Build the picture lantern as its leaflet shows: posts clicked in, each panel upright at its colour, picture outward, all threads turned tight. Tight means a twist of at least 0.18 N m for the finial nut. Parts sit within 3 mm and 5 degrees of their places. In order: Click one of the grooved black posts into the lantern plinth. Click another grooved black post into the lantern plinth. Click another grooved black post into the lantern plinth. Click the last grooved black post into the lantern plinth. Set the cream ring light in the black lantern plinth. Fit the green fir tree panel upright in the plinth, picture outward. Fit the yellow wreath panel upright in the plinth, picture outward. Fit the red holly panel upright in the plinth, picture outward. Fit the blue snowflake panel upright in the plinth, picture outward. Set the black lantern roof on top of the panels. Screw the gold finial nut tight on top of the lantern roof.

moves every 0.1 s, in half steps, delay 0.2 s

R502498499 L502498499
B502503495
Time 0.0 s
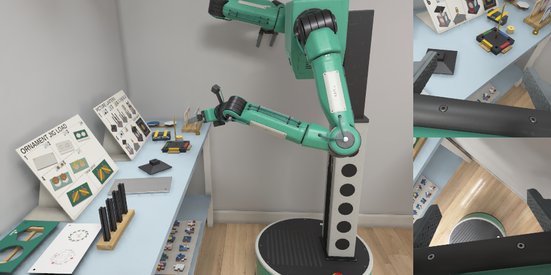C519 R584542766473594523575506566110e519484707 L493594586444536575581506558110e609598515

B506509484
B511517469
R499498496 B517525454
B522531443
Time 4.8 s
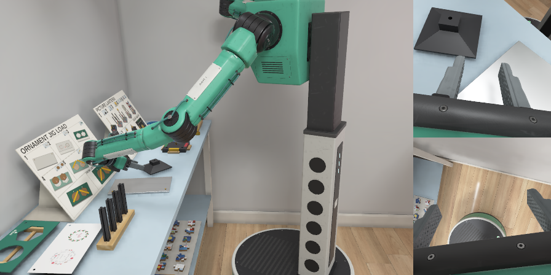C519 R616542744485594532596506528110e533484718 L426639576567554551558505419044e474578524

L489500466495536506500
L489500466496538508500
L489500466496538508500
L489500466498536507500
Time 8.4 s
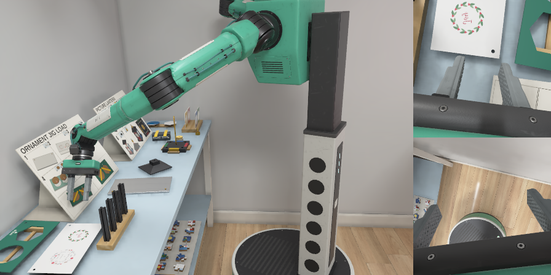C519 R616542744485594532596506528110e533484718 L390631495493584446401501513044e470541492

L559430480
L576430510
L587440530
L586450542
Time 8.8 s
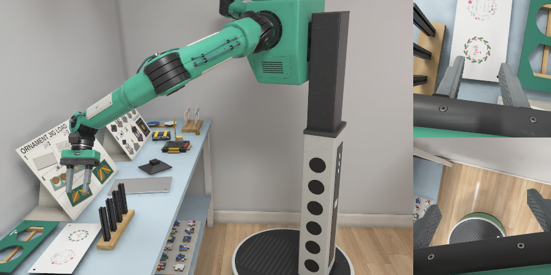C519 R616542744485594532596506528110e533484718 L401616489493584446401500513044e477526480

L584464549
L579478551
L566498542
L547512531
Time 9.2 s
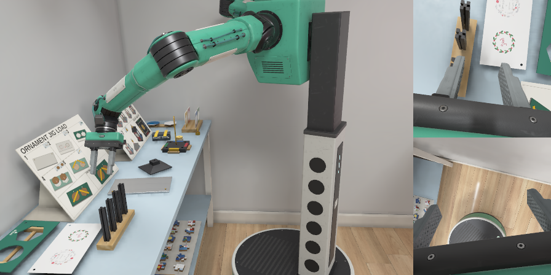C519 R616542744485594532596506528110e533484718 L418608499492584446401500513044e483516474

L525512519
hold
L505498503
hold
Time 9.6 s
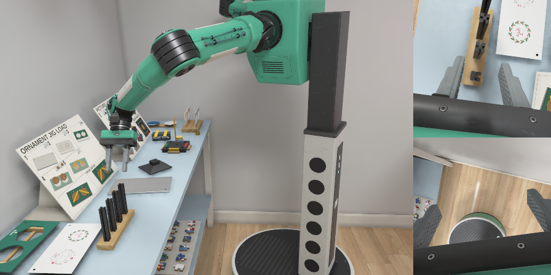C519 R616542744485594532596506528110e533484718 L424610503493584446401500513044e483517474

L504500501
L502518499
L503536501
L503532501
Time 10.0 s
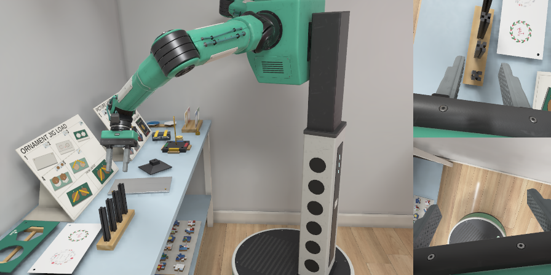C519 R616542744485594532596506528110e533484718 L424612503493584446401500513044e482518474

L502518499
L503506501
hold
hold
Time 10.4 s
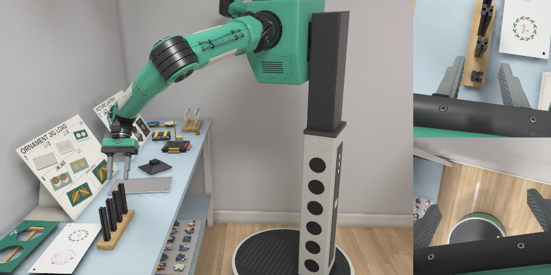C519 R616542744485594532596506528110e533484718 L424618503493584446401500513044e481521475

hold
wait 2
L504496501
L504494501
hold
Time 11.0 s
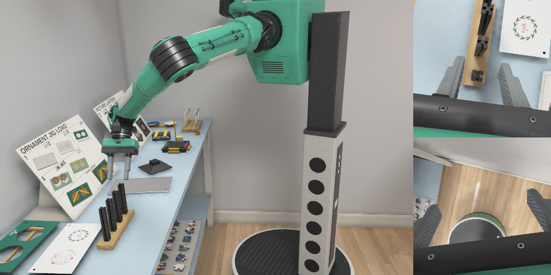C519 R616542744485594532596506528110e533484718 L424618504493584446401500513044e481521475

hold
hold
L505516503500500500489
L506534505500500500488
L505538503
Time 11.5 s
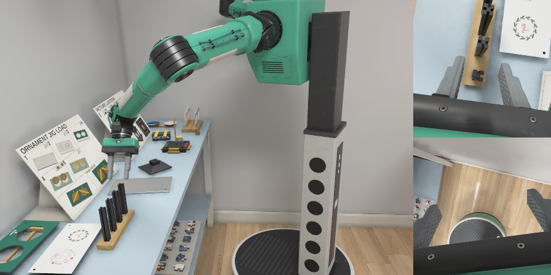C519 R616542744485594532596506528110e533484718 L425618504493584446401500513044e481521476

L504534499
L504524501
L503514501
hold
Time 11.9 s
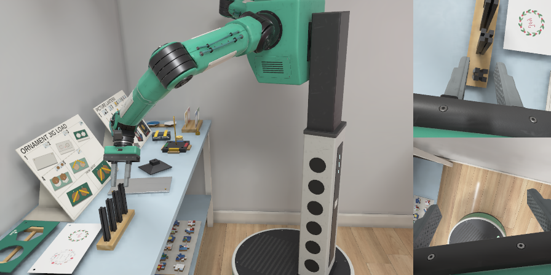C519 R616542744485594532596506528110e533484718 L425625504493584446401501513032e480525477

hold
L503498501501500502468
hold
hold
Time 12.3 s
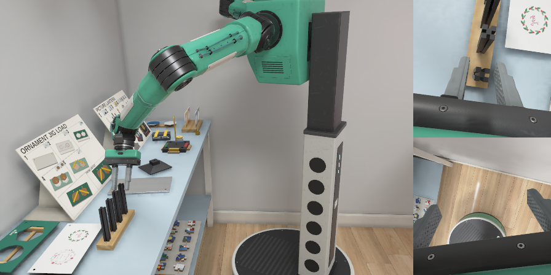C519 R616542744485594532596506528110e533484718 L425627504493584446401500513032e480527478

hold
hold
hold
L504474499
L504448501
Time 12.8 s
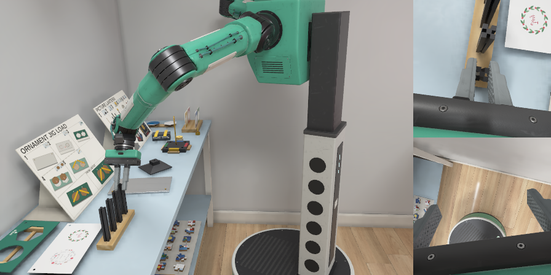C519 R616542744485594532596506528110e533484718 L425628504493584446401500513015e480527478

L505426511500502500500
L508416527500506500500
L513422548500512500500
L519434569499518498500
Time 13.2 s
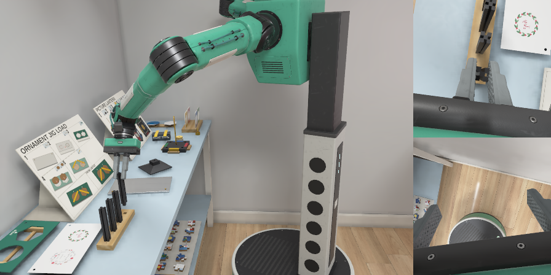C519 R616542744485594532596506528110e533484718 L426615506492584446401499514015e482521475

L522446585497522499500
L523458595498526501500
L526468597500526500500e474532525
L526472599500526500500
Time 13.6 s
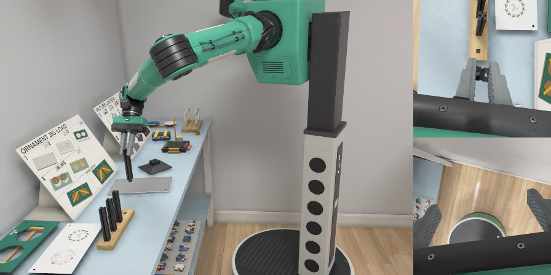C519 R616542744485594532596506528110e533484718 L430601525483584448405500532015e480521476

L527476601500528500500
L527482601500528500500
L528484602500526500500
L529486600500526500500
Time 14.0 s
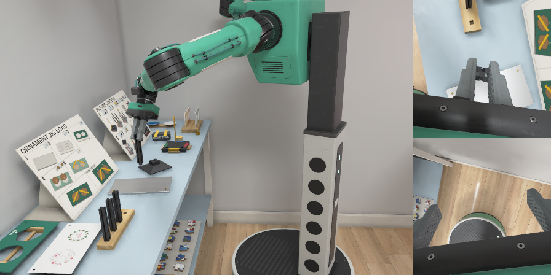C519 R616542744485594532596506528110e533484718 L435596544474584452413500548015e475527482

L529486602500528500500
L529486600500526500500
L531488601500526500500e456534581
L531490601500528500500e448506583
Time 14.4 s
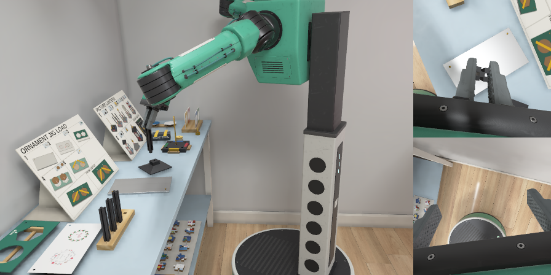C519 R616542744485594532596506528110e533484718 L441593567464584459424500565015e467540495

L529490602500528500500e444488591
L531492601502526499500e448478596
L531492601502526499500e451470599
L531494601500526500500e455464604
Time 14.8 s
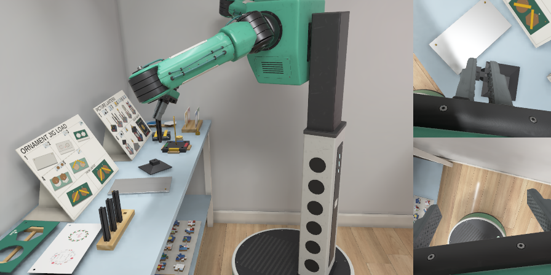C519 R616542744485594532596506528110e533484718 L447592590456584467440500580015e456543514

L531496601500528500500e461454611
L530500604501528497500e468446613
L526502605501526497500e475440615
L523504602500526500500e486452609
